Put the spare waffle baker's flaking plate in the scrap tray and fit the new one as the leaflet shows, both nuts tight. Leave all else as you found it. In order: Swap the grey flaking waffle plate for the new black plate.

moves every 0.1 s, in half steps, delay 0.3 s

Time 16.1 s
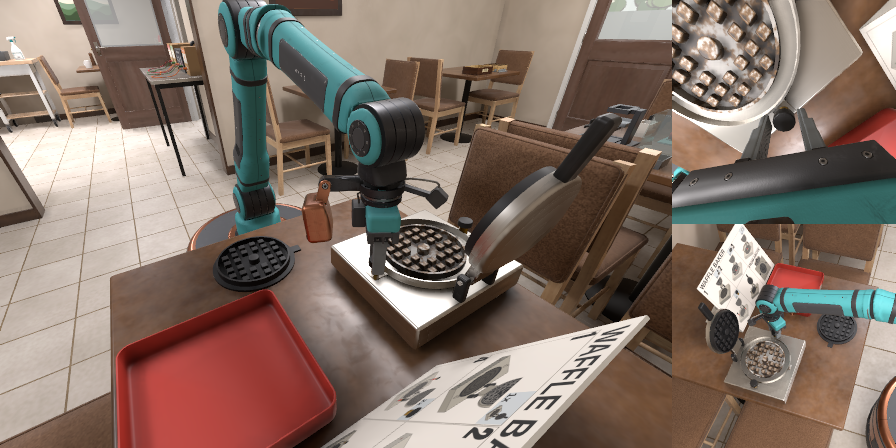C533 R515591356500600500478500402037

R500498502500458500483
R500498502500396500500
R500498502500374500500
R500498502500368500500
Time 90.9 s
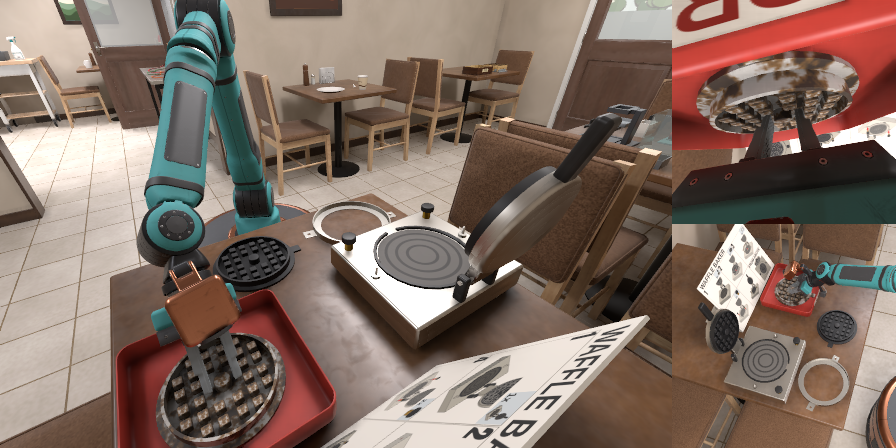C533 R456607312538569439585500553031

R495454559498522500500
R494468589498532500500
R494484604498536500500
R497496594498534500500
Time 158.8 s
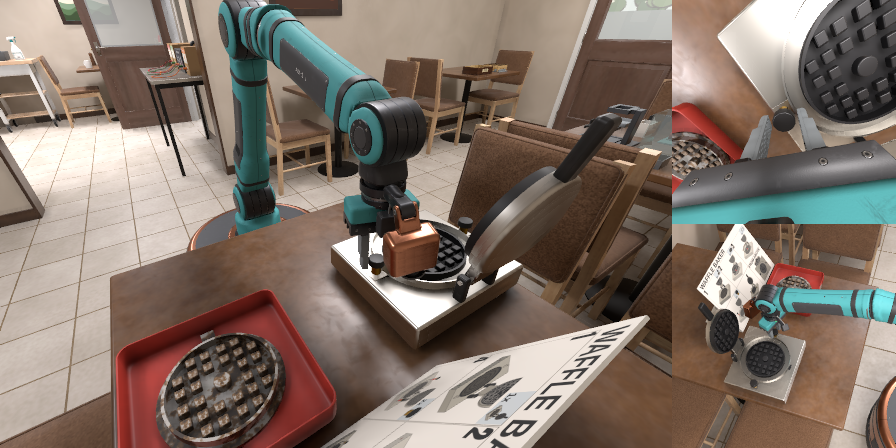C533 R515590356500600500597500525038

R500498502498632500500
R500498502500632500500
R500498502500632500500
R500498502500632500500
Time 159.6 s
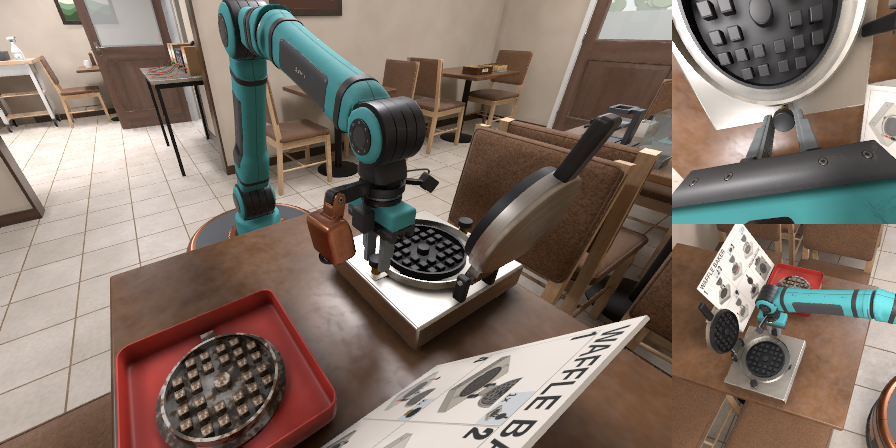C533 R515590356500600500537500407029

R500498500500632500500
R500498500500616500500
R500498500500542500500
R500498500500458500510
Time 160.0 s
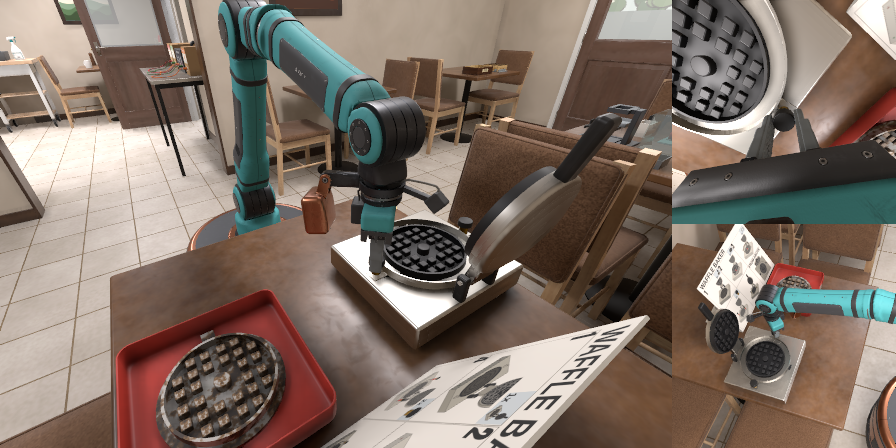C533 R515590356500600500459500409029

R500498500498398500509
R500498500498374500500
R500496502500368500500
R500496502500366500500
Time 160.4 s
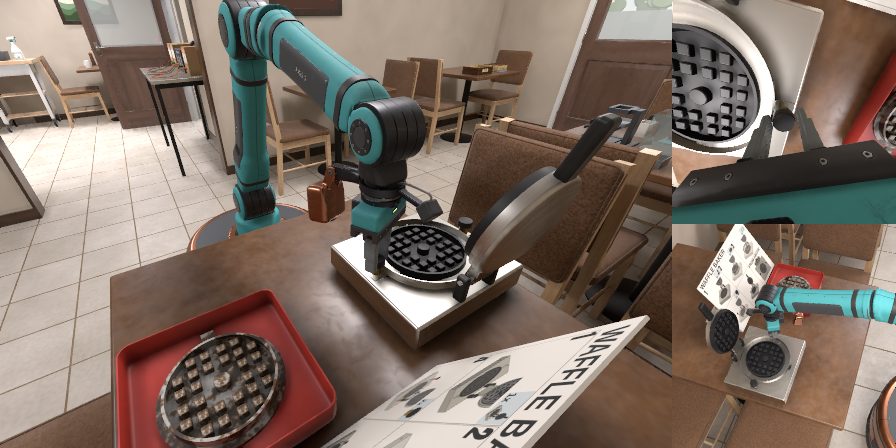C533 R515591356500600500461500408038

R500498502500368500500
R498498501500368500500
R498498501500368500500
R498496501500368500500
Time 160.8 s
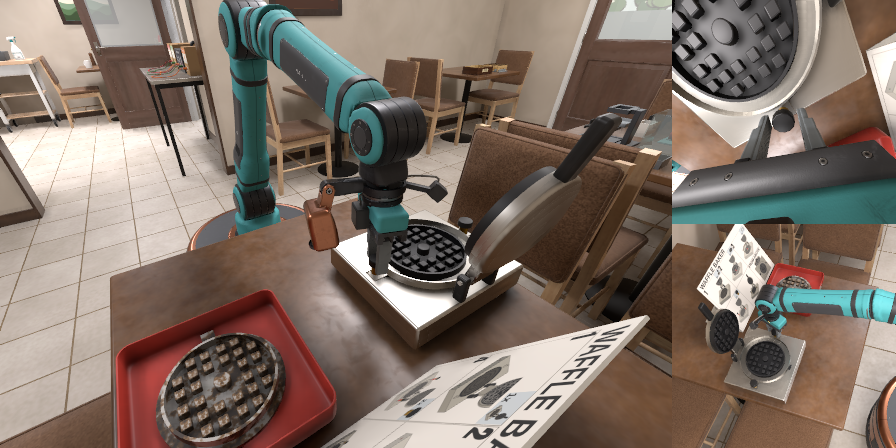C533 R516591356500600500539500408038

R500498502500368498500
R500496502500368498500
R500498502500368498500
R498498501498376500500
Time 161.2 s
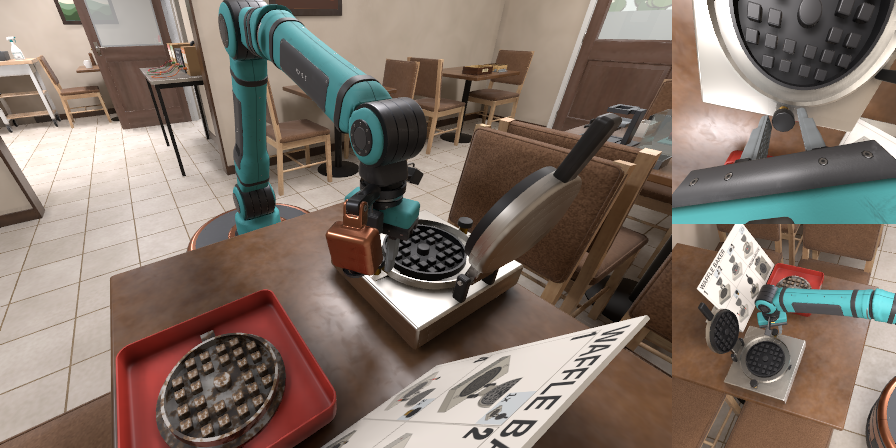C533 R515591356500600501597500474038

R498498501498414500500
R498496501500456500500
hold
hold
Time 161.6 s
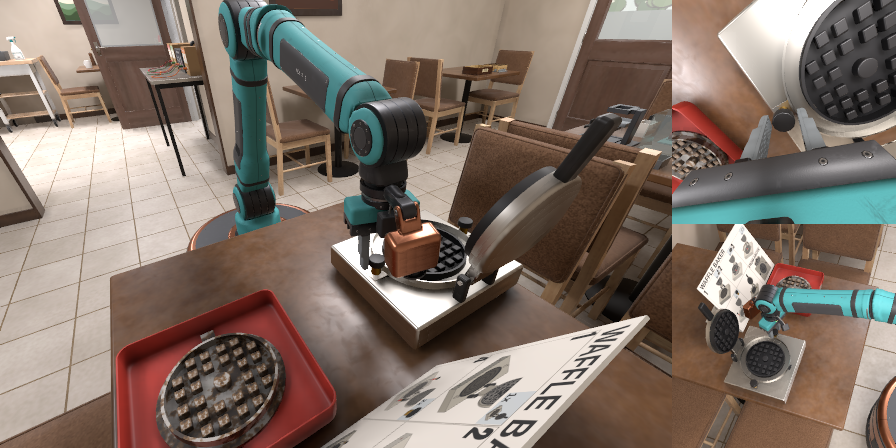C533 R515591356500600500593500536038

R500498502
R500498502500508498483
R500498502500544500500
R500498502498586500500
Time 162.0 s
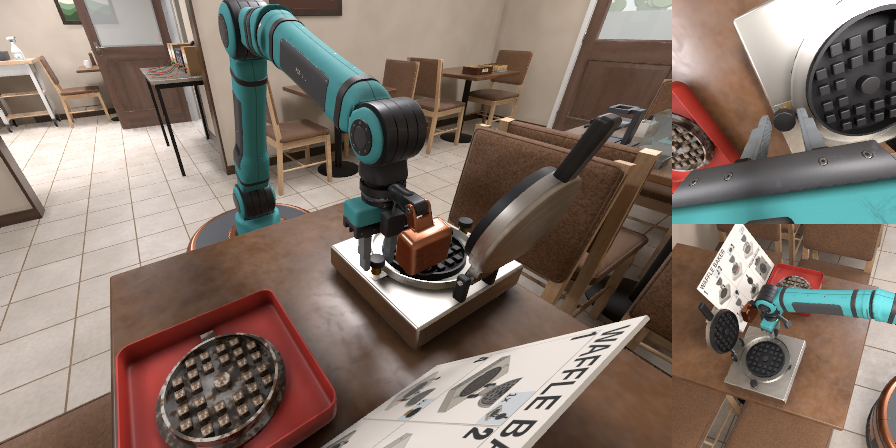C533 R515590356500600500591500541038

R500498502498618500500
R500498502500630500500
R500498500500632500500
R500498500500632500490
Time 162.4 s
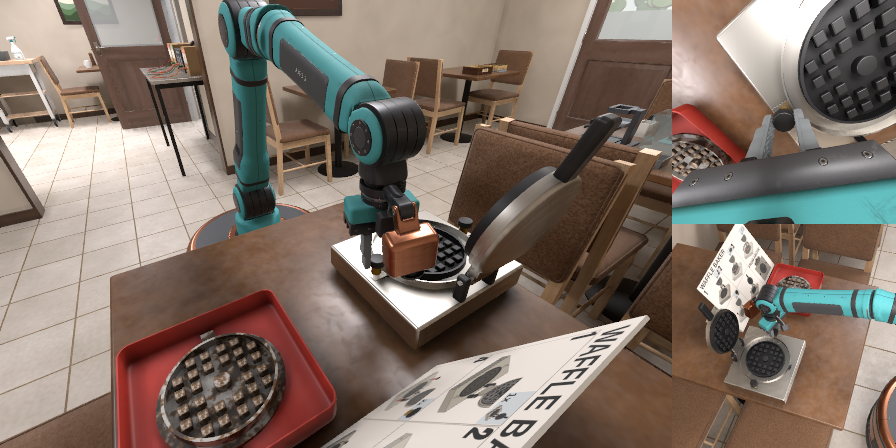C533 R515591356500600500600500501029

R500498500500632500500
R500498500500632500500
R500498500500632500500
R500498500500632500500
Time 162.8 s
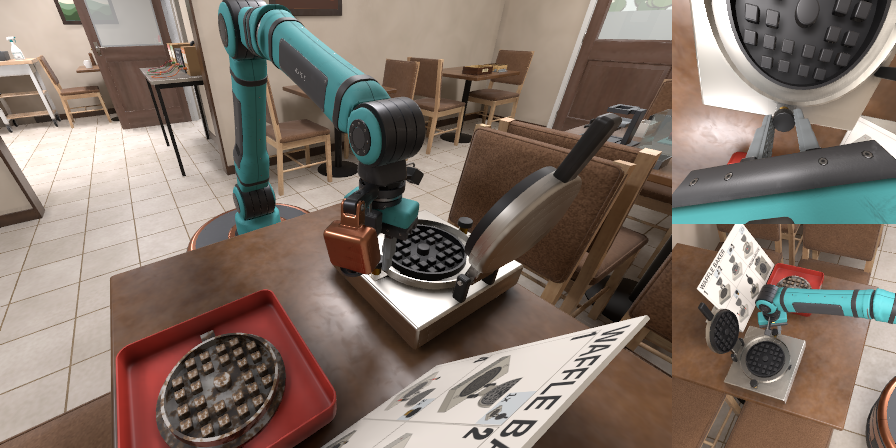C533 R515591356500600500570500429028

R500498500500632500500
R500498500500632500500
R500498500500632500500
R500498500500616500500
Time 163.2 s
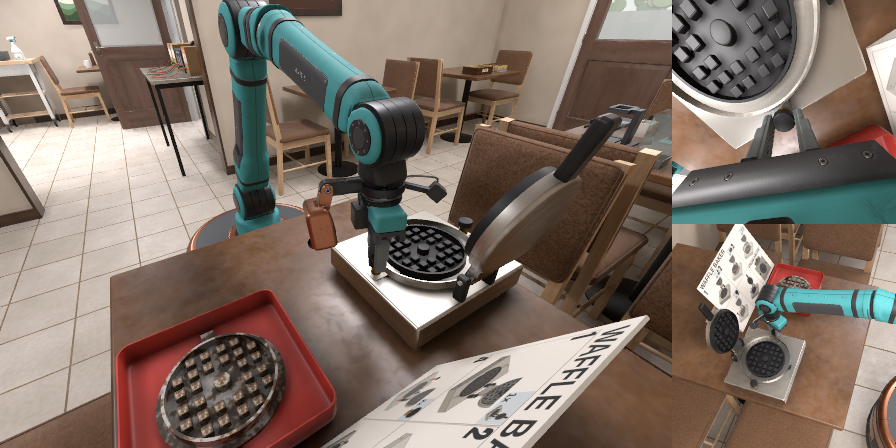C533 R515591356500600500488500401028

R500498500500542500500
R500498500500458500510
R500498500500396500509
R500498500500372500500
